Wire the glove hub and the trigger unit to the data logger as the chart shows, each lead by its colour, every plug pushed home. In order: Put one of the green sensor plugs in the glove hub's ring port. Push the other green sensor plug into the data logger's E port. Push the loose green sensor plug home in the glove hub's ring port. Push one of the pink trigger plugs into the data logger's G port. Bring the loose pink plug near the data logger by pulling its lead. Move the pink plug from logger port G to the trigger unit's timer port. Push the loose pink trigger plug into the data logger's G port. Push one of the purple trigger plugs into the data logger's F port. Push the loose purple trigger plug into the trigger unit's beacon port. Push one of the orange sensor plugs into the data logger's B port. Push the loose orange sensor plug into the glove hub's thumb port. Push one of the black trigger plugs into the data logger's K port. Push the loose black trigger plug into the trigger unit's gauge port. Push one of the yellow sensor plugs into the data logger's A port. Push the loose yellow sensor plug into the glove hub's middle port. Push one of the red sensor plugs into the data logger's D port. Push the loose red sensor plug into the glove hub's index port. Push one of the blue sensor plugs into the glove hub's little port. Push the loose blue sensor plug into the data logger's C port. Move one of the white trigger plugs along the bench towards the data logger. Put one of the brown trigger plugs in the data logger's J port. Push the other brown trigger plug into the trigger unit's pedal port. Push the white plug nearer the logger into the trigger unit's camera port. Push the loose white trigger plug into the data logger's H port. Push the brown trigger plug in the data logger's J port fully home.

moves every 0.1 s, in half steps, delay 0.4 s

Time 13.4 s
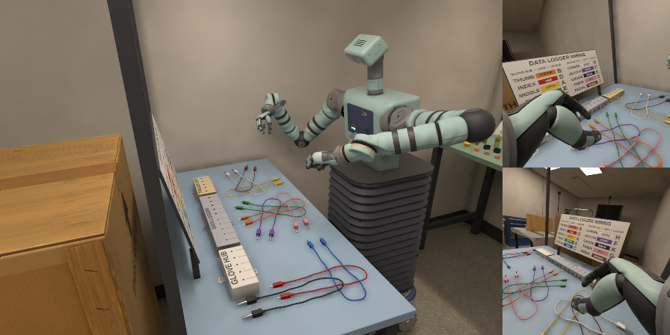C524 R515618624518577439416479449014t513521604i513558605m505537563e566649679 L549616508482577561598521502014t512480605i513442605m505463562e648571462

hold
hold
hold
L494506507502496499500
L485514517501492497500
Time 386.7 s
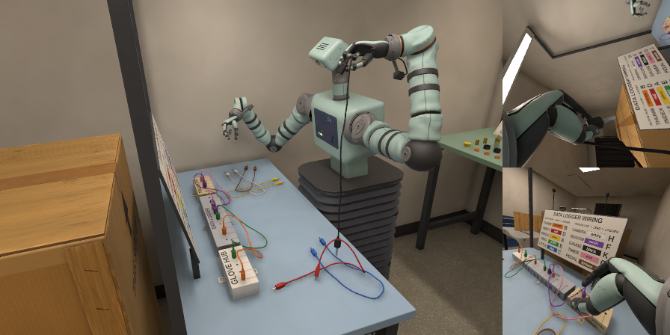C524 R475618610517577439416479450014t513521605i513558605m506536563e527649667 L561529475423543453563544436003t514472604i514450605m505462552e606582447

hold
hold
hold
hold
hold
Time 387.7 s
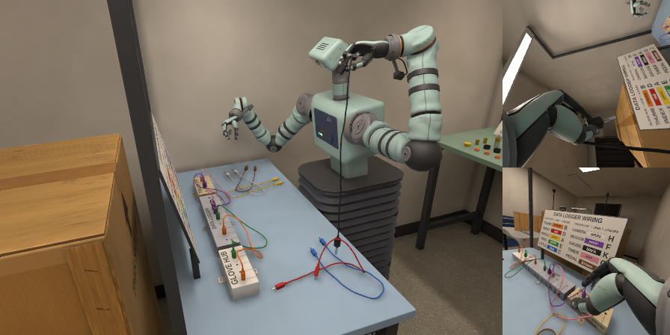C524 R475618610517577439416479450014t513521605i513558605m506536563e527649667 L560528475423543453563544436003t514472604i514450605m505462552e607581447

L484448519
L483448522
L479448524
L479452522
L478456520
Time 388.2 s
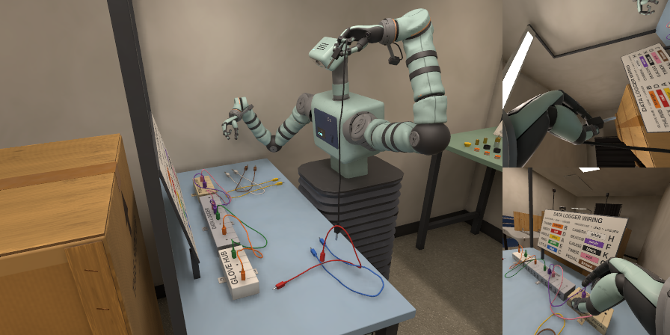C524 R475618610517577439416479450014t513521605i513558605m506536563e527649667 L556516479423544453563543436003t514472604i514450605m505462552e612569451

L485466515
L491478510
L496488506
hold
hold
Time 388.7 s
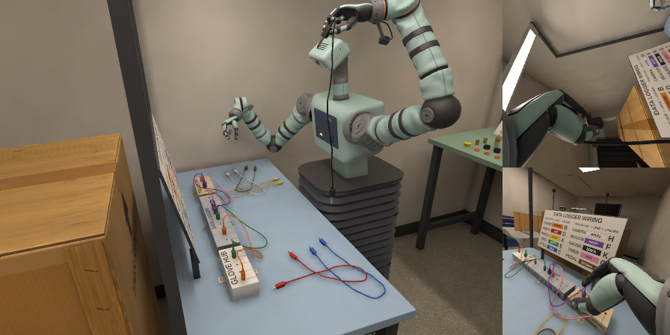C524 R475618611517577439416479450014t513521605i513558605m506536563e527649667 L551505484423544453563543436003t514472604i514450605m505462552e620556459

hold
hold
hold
hold
hold
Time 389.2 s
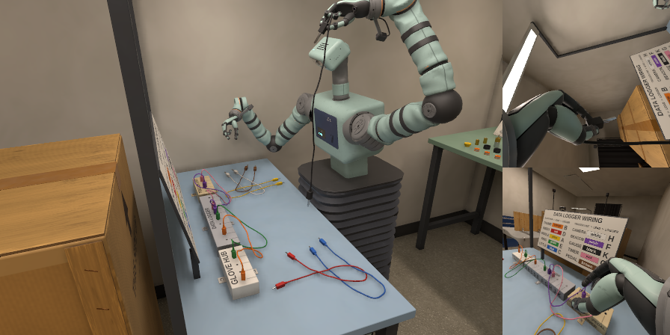C524 R475618610517577439416479450014t513521605i513558605m506536563e527649667 L550503485423543453563544436003t514472604i514450605m505462552e621554459

hold
hold
hold
hold
hold
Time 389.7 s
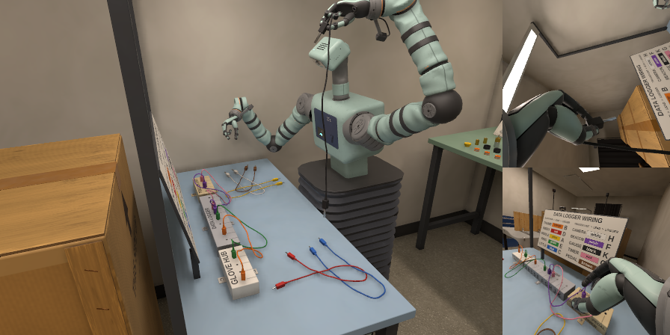C524 R475618610517577439416479450014t513521605i513558605m506536563e527649667 L550503485423543453563544436003t514472604i514450605m505462552e621554459

hold
hold
hold
hold
hold
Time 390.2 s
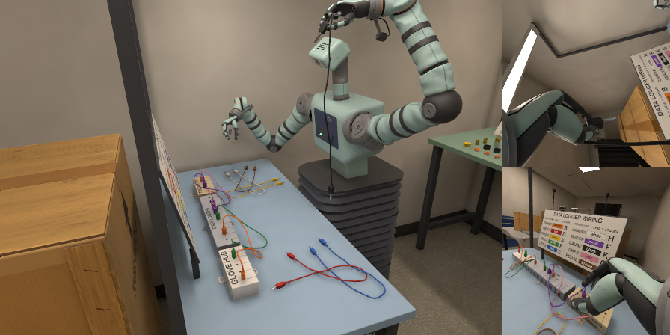C524 R475618610517577439416479450014t513521605i513558605m506536563e527649667 L550503485423543453563544436003t514472604i514450605m505462552e621555459

hold
hold
hold
hold
hold
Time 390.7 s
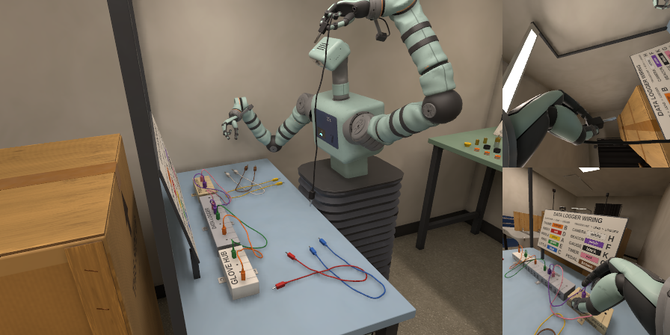C524 R475618610517577439416479450014t513521605i513558605m506536563e527649667 L550503485423543453563544436003t514472604i514450605m505462552e621554459

hold
hold
hold
hold
hold
